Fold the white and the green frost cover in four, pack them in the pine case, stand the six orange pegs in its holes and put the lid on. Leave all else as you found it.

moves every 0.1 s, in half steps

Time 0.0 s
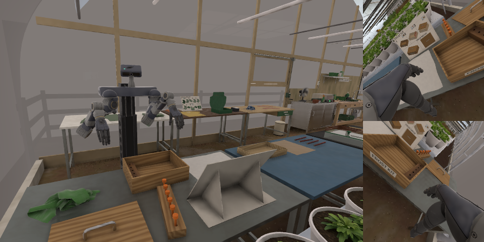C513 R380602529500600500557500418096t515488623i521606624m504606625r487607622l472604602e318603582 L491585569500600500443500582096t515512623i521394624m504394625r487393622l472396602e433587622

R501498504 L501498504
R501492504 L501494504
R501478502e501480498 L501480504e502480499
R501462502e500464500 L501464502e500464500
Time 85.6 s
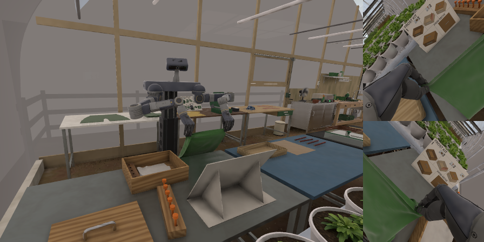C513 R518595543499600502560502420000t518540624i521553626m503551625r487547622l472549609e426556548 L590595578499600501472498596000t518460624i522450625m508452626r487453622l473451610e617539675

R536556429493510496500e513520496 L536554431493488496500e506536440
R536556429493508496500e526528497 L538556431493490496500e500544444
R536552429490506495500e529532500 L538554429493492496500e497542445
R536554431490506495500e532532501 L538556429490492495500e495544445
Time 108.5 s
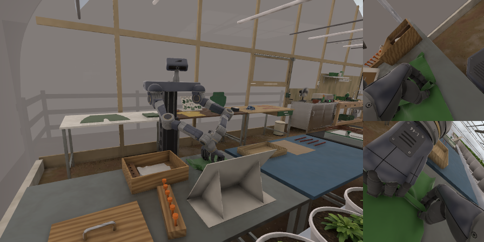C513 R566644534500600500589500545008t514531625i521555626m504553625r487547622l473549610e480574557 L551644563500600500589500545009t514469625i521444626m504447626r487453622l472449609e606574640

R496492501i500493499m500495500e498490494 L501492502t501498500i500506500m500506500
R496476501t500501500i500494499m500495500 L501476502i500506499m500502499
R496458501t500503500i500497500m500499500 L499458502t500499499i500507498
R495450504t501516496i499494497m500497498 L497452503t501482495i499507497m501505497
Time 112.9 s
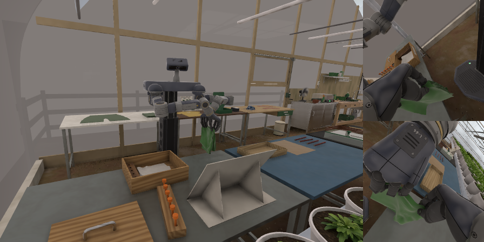C513 R565592576500600500589500546000t516536624i523549625m505547625r487547622l473549609e468551546 L551592604500600500589500545000t517461624i523448626m508449627r487453622l472451609e616547678

hold
hold
hold
B501497500
B504490500
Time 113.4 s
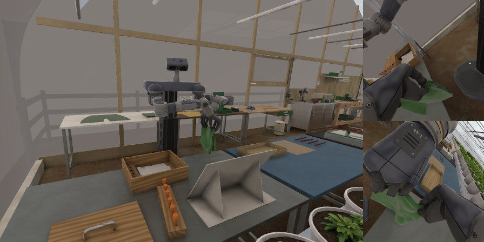C513 R565592576500600500589500546000t516536624i523549625m505547625r487547622l473549609e468551546 L551592604500600500589500545000t517461624i523448626m508449627r487453622l472451609e616547678

B508480500
B512470500
B515462500
B517455500
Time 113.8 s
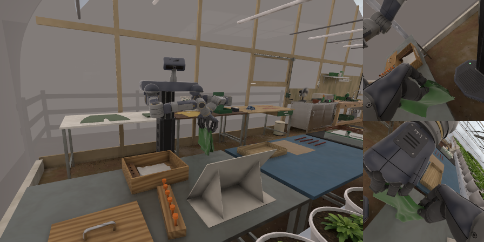C513 R558592569500600500589500546000t516536624i523549625m505547625r487547622l473549609e459551536 L545592596500600500589500545000t517461624i523448626m508449627r487453622l472451609e608546667

B520449500
B522444501
B523440501
B524438500
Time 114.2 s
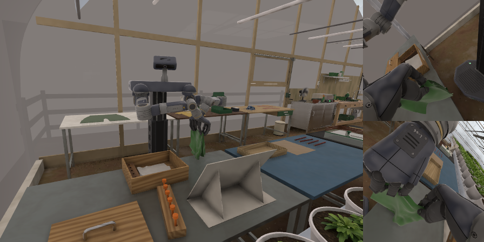C513 R539592547500600500589500546000t516536624i523549625m505547625r487547622l473549609e442551517 L525592575500600500589500545000t517461624i523448626m508449627r487453622l472451609e590547649

B524438500
B524438500
B523440500
B522444500
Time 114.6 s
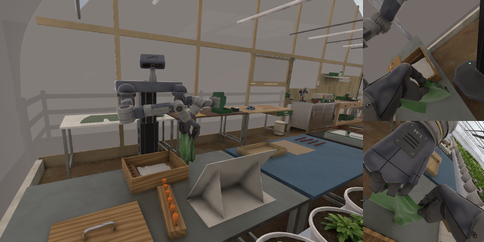C513 R519592525500600500589500546000t516536624i523549625m505547625r487547622l473549609e423551495 L505592553500600500589500545000t517461624i523448626m508449627r487453622l472451609e570547627

B520449500
B517455500
B514463500
B511471500
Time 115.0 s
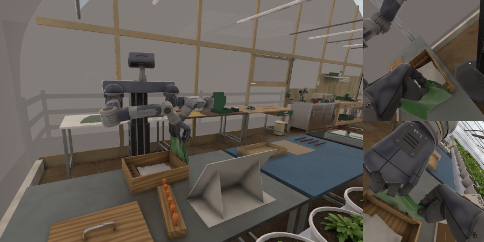C513 R504592509500600500589500546000t516536624i523549625m505547625r487547622l473549609e408551479 L490592537500600500589500545000t517461624i523448626m508449627r487453622l472451609e556547612

B508479501
B505488501
hold
hold
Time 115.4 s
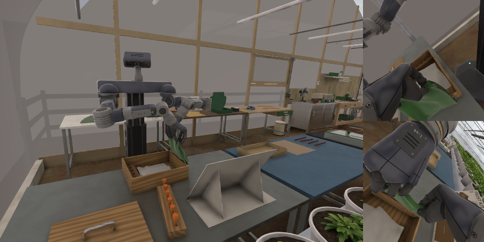C513 R500592504500600500589500546000t516536624i523549625m505547625r487547622l473549609e404551474 L486592532500600500589500545000t517461624i523448626m508449627r487453622l472451609e551547607

hold
hold
hold
hold
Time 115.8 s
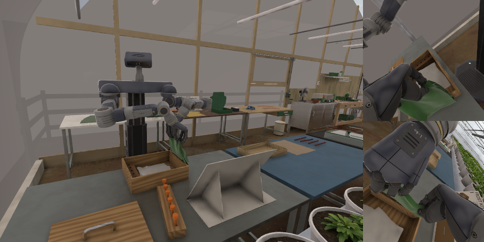C513 R501592505500600500589500546000t516536624i523549625m505547625r487547622l473549609e404551474 L487592533500600500589500545000t517461624i523448626m508449627r487453622l472451609e552547607

hold
hold
hold
R481514493501500498500 L481514493501500498500
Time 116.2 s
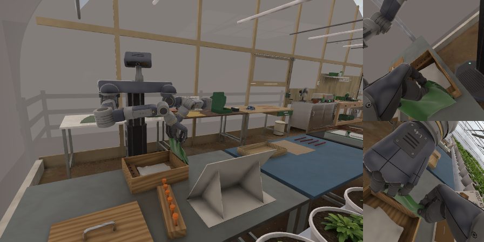C513 R501592505500600500589500546000t516536624i523549625m505547625r487547622l473549609e404551474 L487592532500600500589500545000t517461624i523448626m508449627r487453622l472451609e551547607

R460530483503500495500 L461530482503500495500
R444542472504500493500 L444542472502500493500
R437550468504500493500e423546499 L435550469502500493500e501494404
R435554469504502493500e423546506 L433552469504500491500
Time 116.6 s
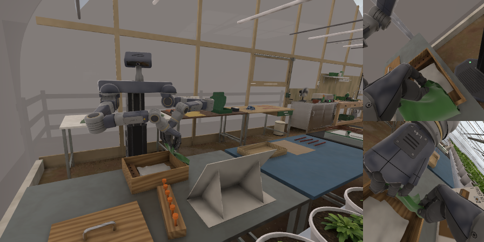C513 R491601499504600503589495546000t516536624i523549625m505547625r487547622l473549609e390560473 L477601527504600503589495545000t517460624i523448626m508449627r487453622l472451609e553546590

R436552473504502493500e420550513 L436552473504500491500
R438552474502500493500e426548519 L438552474502500493500
R442552473502500493500e434544523 L440552473501500496500
R447550476503500495500 L445550474501500496500
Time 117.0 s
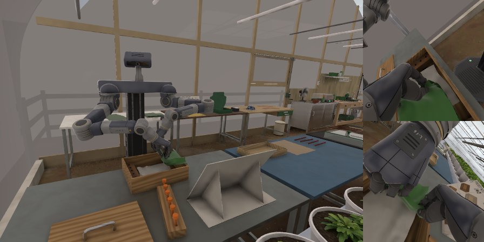C513 R478613493510599505589489545000t516536624i522549625m505547625r487547622l473549609e374570477 L464613521510599505589489545000t517460624i523448626m508449627r487453622l472451609e548547567

R450550477 L448550478
R452548478501500498500 L452548478499500498500
R455546480 L455546480499500498500
R457546481 L457546481
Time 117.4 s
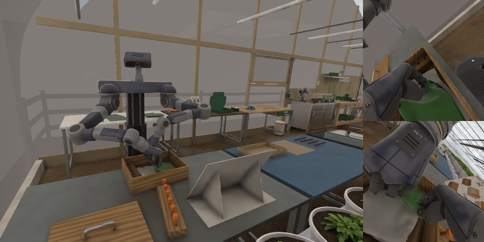C513 R467624488512599506589486544000t516536624i522549625m505546625r487547622l473549609e363578483 L453624515512599506589486544000t517460624i523448626m508449627r487453622l472451609e540555554

R459546481e473516520 L460546483
R464540483500500500500 L465540485
R471532487 L469532488499500498500
R484518494 L482518495
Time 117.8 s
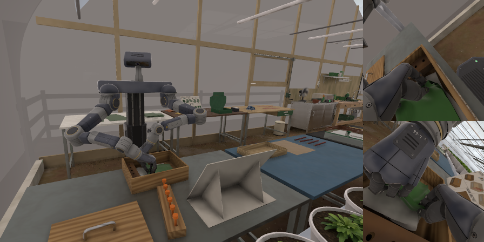C513 R460632484513599507588486544000t516536624i522549625m505546625r487547622l473549609e358582488 L446632512512599507589486544000t517460624i523448626m508449627r487453622l472451609e533561546

hold
L501498502
hold
hold
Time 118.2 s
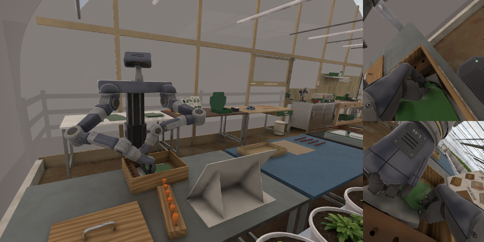C513 R458634484512599507589486544000t516536624i522549625m505546625r487547622l473549609e357583489 L444634511513599506588486544000t517460624i523448626m508449627r487453622l472451609e532562546

hold
R501498502 L501498502
R502498501 L503498503
hold
hold
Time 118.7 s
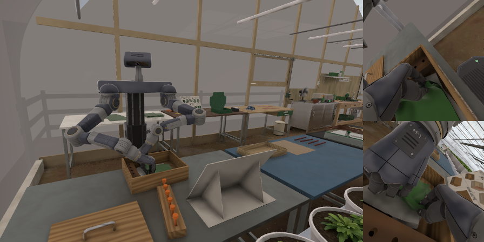C513 R459633484512599507589486544000t516536624i522549625m505546625r487547622l473549609e358582488 L445633511513599506588486544000t517460624i523448626m508449627r487453622l472451609e533562546

hold
R501498502t503532485 Lt503470485i496519491r500500499l500500501
R501496502t501519492i498493496m499502499r499509502l498507501 L499496502t501483492i498508496m496503496r500492501l498492502
R501494502t499493500i500517503m499521503r499523502l497523502 Lt499509500i499486500m496485499r498475501l497480503
R501492502t498474501i500528501m500531501r498533500l499531501 L501492502t498529501i498472500m499469500r500471500l499470501
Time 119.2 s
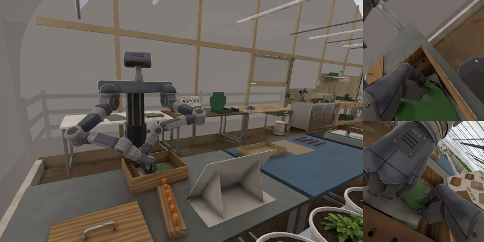C513 R459633483512599506589486544000t516538623i522553626m504553625r486557623l470558611e358582488 L445633511513599506588486544000t517459623i523444626m505445626r486443623l470442611e533562546

R501478504t499469501i500530499m500531500r501523499 L503478503t498533502i498476500m499474500r500473499l502473498
R502458506t500479500i498519498m500518498r502510498 L506458505t499523501i498481499m499487499r502486499e508472500
R501434504t500493499m500508499r502506499l502507498e497468482 L509432508500498500500t500508499m499494498r501493499l502493498e517456501
R497416503i499503500e494460479 L517414510499496502500i500497499e525452516
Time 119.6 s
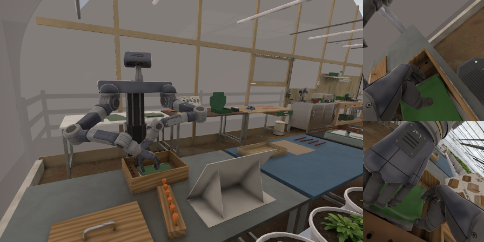C513 R459626484512599506589486544057t515510625i521582626m504582625r487579622l471581611e357578486 L446626512513599506588486544056t515490625i521418626m504420626r487418622l472416609e535556546

R477416494501502498500e477466492 L542420517497490505500
R459428487503504495500e460476507 L568434526497482505500
R456450486501504496500l500501500 L582448532496478507500
R463472488501504498500 L589460535494476508500
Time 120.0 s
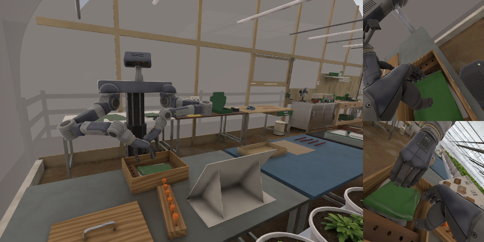C513 R452609481515599507589483542058t515510624i521583626m504583625r488583622l473586609e350573486 L459609516508600505583491555058t515490624i521417625m504416625r487416622l472415609e546548563

R479488493 L591466534494474508500
R494496500 L592468532496476507500e528488642
L596470514496480507500e512492628
L596476493497488505500e500502594
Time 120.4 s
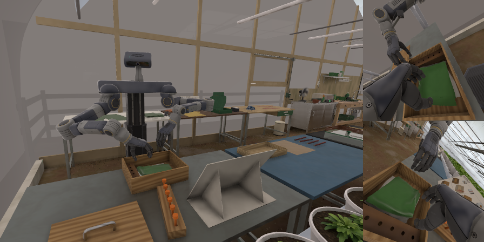C513 R450607480516598507589482541058t515510624i521583626m504583625r488583622l472586609e348573488 L479602522501600501572499569058t515490624i521417625m504416625r487416622l472415609e553547594

L589486468499498502500e498510542
L583494447500504500500e499514496
L580496437500508500500e501512475
L577496436500510500500
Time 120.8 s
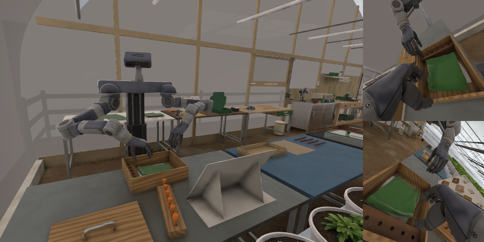C513 R450607480516598507589483541058t515510624i521583626m504583625r488583622l472586609e348573488 L498600512499600500573501568058t515490624i521417625m504416625r487416622l472415609e552549597

L578496438499510498500
L578496440499510498500
L578496438499510498500e497502445
L578496438499510498500e494496437
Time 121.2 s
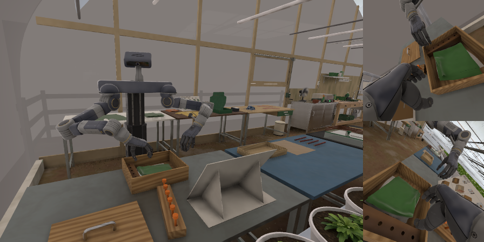C513 R450607480516598507589483541058t515510624i521583626m504583625r488583622l472586609e348573488 L516599498499600500578500562058t515490624i521417625m504416625r487416622l472415609e552552587

L578496438499510498500e491496432
L578496438500510500500e485498427
L577496440500508500500e481492420
L573496444499508498500e475486420
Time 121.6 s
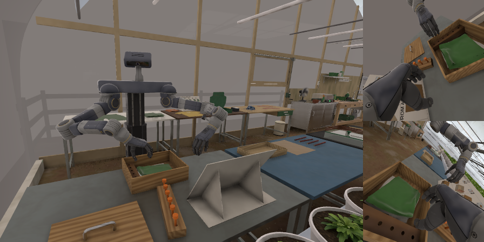C513 R450607480516598507589483541058t515510624i521583626m504583625r488583622l472586609e348573488 L533598484499600501583501556058t515490624i521417625m504416625r487416622l472415609e549551571

L558496456499506498500
L539498470499504498500
L521498486
hold
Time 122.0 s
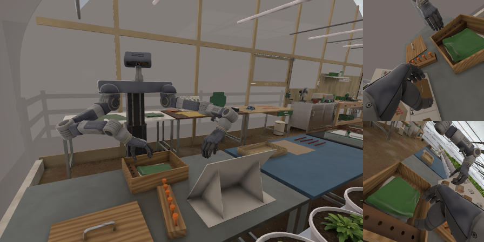C513 R450607480516598507589483541058t515510624i521583626m504583625r488583622l472586609e348573488 L542598476499600501585500553058t515490624i521417625m504416625r487416622l472415609e545549560

hold
hold
hold
L499500502
hold
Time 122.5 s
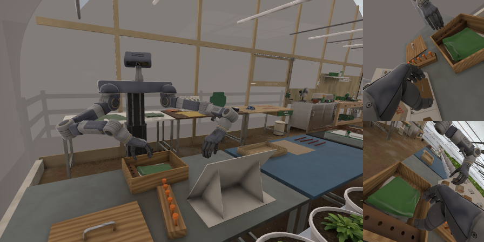C513 R450607480516598507589483541058t515510624i521583626m504583625r488583622l472586609e348573488 L543598476500600501585500553058t515490624i521417625m504416625r487416622l472415609e545549560

L497500505
hold
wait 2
Ri500501500
Rt500495501i501507501m500504501r500494499l500498500
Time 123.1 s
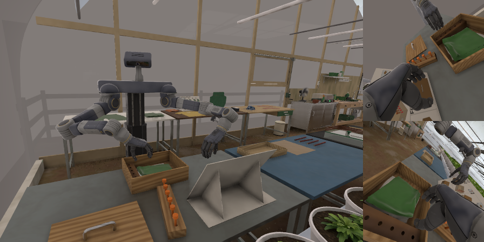C513 R450607480516598507589483541059t515510624i521584626m504583625r488583622l472586609e348573488 L542598476500600501585500553058t515490624i521417625m504416625r487416622l472415609e545549560

Rt500487501i502511501m501511501r500476489l502482499
Rt500482499i502518499m502518500r502459466l505461486
Rt500484498i502515498m502518499r502466453l507456462
Rr502485461l505474457
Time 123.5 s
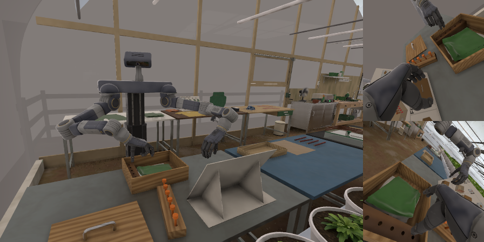C513 R450607480516598507589483541096t515490624i523604625m506603626r490540580l479539583e348573488 L542598476500600501585500553058t515490624i521417625m504416625r487416622l472415609e545549560

Ri501503499r501497479l501493467
Rl500501488
Rm500501500r500500498l500501496
R497498490500506500500t500508501i500492500m500491500r500500498l500501497
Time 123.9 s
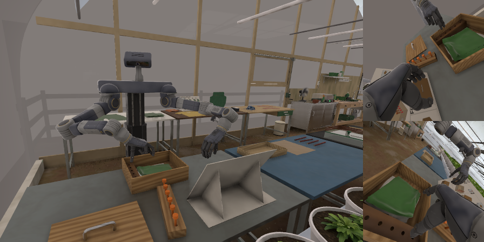C513 R450607480516598507590483541096t515488623i524604625m506606625r490540568l479539562e348573488 L542598476500600501585500553058t515490624i521417625m504416625r487416622l472415609e545549560

R493500469500516500500t500511501i500488500m500488500
R490500443499528498500t500513501i500489500m500488500
R487502420499540498500t500512500i500489500m500488500e487494506
R484502407500548500500t500512500i500487500m500488500e488488501
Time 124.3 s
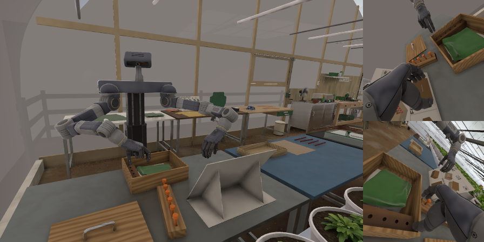C513 R448608468518598504596482522073t515502624i524590625m506591625r490540566l479539559e345572489 L542598476500600501585500553058t515490624i521417625m504416625r487416622l472415609e545549560

R482500403500550500500t500512500i500488500m500488500e492490500
R484500403498550501500t500512500i500488500m500488500e497490497
R484500403498550501500t500511500i500495500m500489500e502486491
R484502403500550500500t500508500i500495500m500495500e507484488
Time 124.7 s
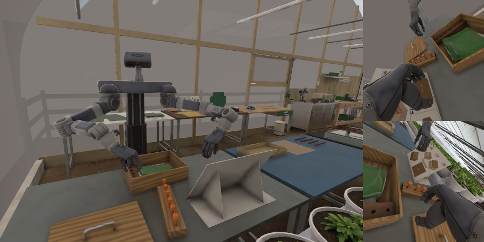C513 R444608443517598497596482480041t515519624i524575625m506574625r490540566l479539559e344570489 L542598476500600501585500553058t515490624i521417625m504416625r487416622l472415609e545549560

R486502402500552500500t500502500i500496500m500496500e512482484
R486502402498552501500t500499500i500499500m501500500e517480480
R484502403498550501500t500505499i500497499m500496499r500500499e523482479 L499500502
R484500403498550501500t500502500i500499500m500499500r500501500e530482475
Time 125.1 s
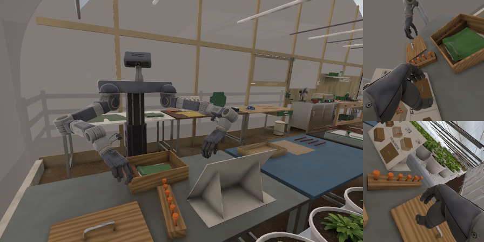C513 R441609420515598491582483445035t515522624i524571625m506571625r490540566l479539559e347565485 L542598476500600501585500553058t515490624i521417625m504416625r487416622l472415609e545549560

R486500402498550501500t500505499i500497499m500497499r500500499e538482472
R487502404498550501500t500499500i500501500m500501500r500500501e546482470
R487502404498552501500i500501500e554482470
R487502404498550501500m500501501e564484469
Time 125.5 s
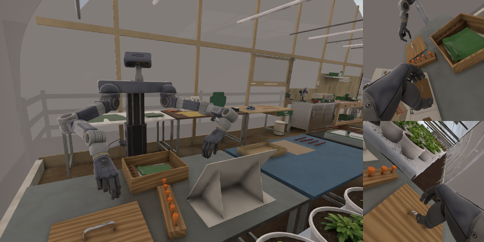C513 R437609398510598486555483418034t515522624i524572625m506572625r490540566l479539559e356561479 L542598476500600501585500553058t515490624i521417625m504416625r487416622l472415609e545549560

R487502406498548501500e573484471
R489502420500542500500
R492500442498532501500
R494500466498520501500
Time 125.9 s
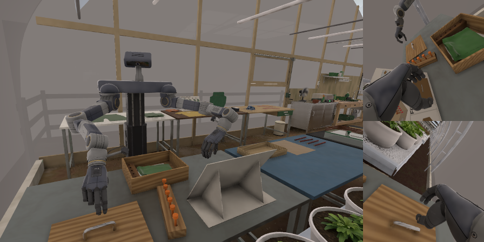C513 R435610382506598484530482406035t515522624i524572625m506572625r490540566l479539559e369559474 L543598476500600501585500553058t515490624i521417625m504416625r487416622l472415609e545549560

hold
hold
hold
hold
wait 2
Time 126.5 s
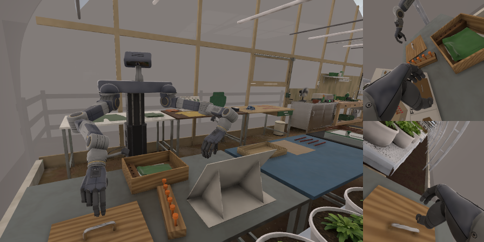C513 R435610381506598483529482406035t515522624i524572625m506572625r490540566l479539559e371558474 L542598476500600501585500553058t515490624i521417625m504416625r487416622l472415609e545549560

hold
hold
B499498503
B498491511
B496481523
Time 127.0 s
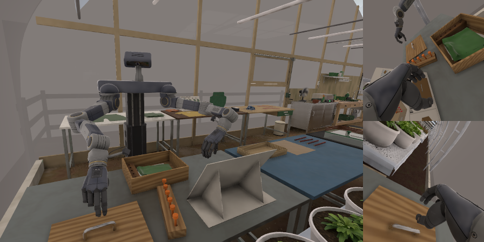C513 R437610381506598483530482406035t515522624i524572625m506572625r490540566l479539559e371558473 L543598478499600501584500554058t515490624i521417625m504416625r487416622l472415609e544549562

B493471536
R492500500 B491462547
B490454556
B490447563
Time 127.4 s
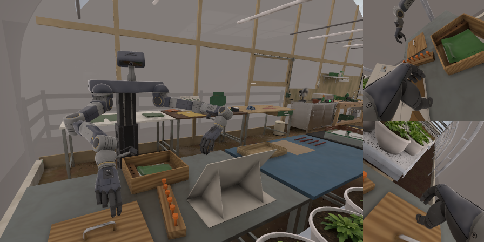C513 R449610381508598484543482411035t515522624i524572625m506572625r490540566l479539559e372558462 L541598491500600500576500565058t515490624i521417625m504416625r487416622l472415609e531549574

B489443569
B489440574
B489438576
B489438575
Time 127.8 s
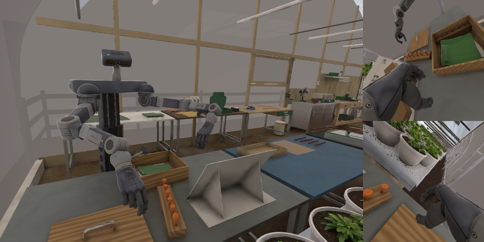C513 R466610383511598486559482421035t515522624i524572625m506572625r490540566l479539559e376558446 L535598508499600500562500579058t515490624i521417625m504416625r487416622l472415609e505549590

B489441572
B489444568
B490449562
B491456554
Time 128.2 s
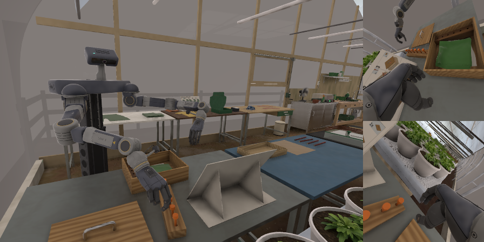C513 R486610389514598489576482438035t515522624i524572625m506572625r490540566l479539559e383558431 L523598528500600500541500591058t515490624i521417625m504416625r487416622l472415609e479549599

B492465544
B494474533
B496483521
B498493509
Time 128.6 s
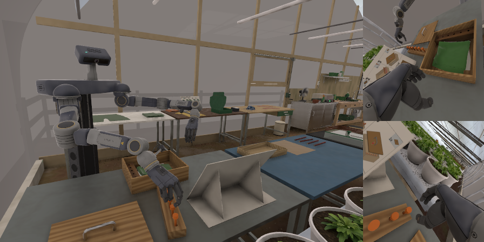C513 R495610393515598491582482446035t515522624i524572625m506572625r490540566l479539559e387558425 L517598535500600500531500595058t515490624i521417625m504416625r487416622l472415609e465549602

hold
hold
hold
hold
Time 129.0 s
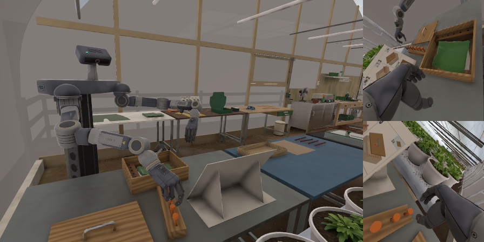C513 R496610394515598491582482446035t515522624i524572625m506572625r490540566l479539559e387558424 L517598536499600500531500595058t515490624i521417625m504416625r487416622l472415609e465549602

hold
hold
hold
hold
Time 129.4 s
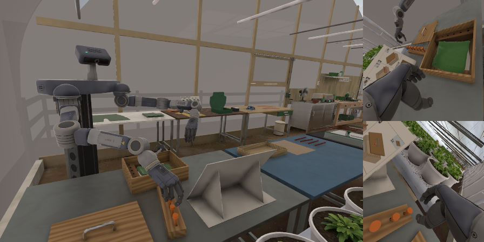C513 R495610394515598491582482446035t515522624i524572625m506572625r490540566l479539559e387558424 L517598536499600500531500595058t515490624i521417625m504416625r487416622l472415609e465549602

R504512505
R506528507
R506538507
R503538503
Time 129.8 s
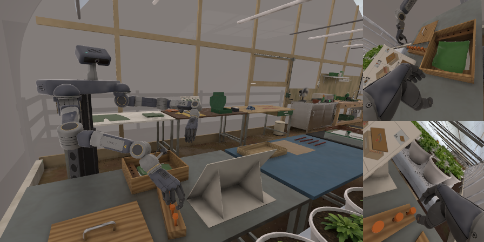C513 R496614395515598491582482446035t515522624i524572625m506572625r490540566l479539559e389561426 L517598536499600500531500595058t515490624i521417625m504416625r487416622l472415609e465549602

R499534504498498501500
R497526503
R496514501500500500500
hold
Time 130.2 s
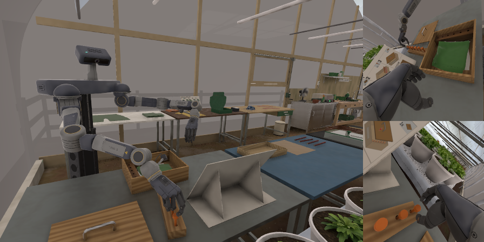C513 R497621395515598490583482447035t515522624i524572625m506572625r490540566l479539559e390564428 L517598536499600500531500595058t515490624i521417625m504416625r487416622l472415609e465549602

hold
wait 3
R496496501
hold
hold
